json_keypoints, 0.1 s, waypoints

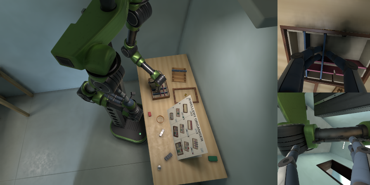R 66 -219 1421, -76 9 64, -63 8 -77, 126, tips 0 -75 146, 12 74 147, -12 74 147. L 237 193 839, 2 -10 -100, -44 89 -10, 12, tips 0 15 145, 12 -14 147, -12 -14 146. Base. Camera 355 -552 2184, -18 43 -88, 95 30 -4
{"right": {"points": [157.6, -230.1, 1344.7, 112.2, -225.1, 1477.5, 19.6, -213.1, 1365.2], "thumb": [0.0, -74.8, 145.6], "index": [11.5, 73.6, 146.7], "middle": [-11.5, 73.6, 146.7]}, "left": {"points": [234.8, 204.3, 958.0, 230.1, 206.8, 837.1, 244.0, 178.5, 840.1], "thumb": [0.0, 15.0, 145.2], "index": [11.5, -13.8, 146.8], "middle": [-11.5, -13.8, 146.3]}, "base": [0.0, 0.0, 0.000]}

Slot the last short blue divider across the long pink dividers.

{"right": {"points": [157.9, -230.0, 1344.7, 112.5, -225.3, 1477.5, 20.0, -213.0, 1365.1]}, "left": {"points": [235.1, 206.6, 974.4, 230.7, 208.3, 853.4, 244.8, 179.7, 856.7], "thumb": [0.0, 15.2, 145.3], "index": [11.5, -13.4, 146.2], "middle": [-11.5, -14.2, 146.6]}, "base": [0.3, 0.4, -0.001]}
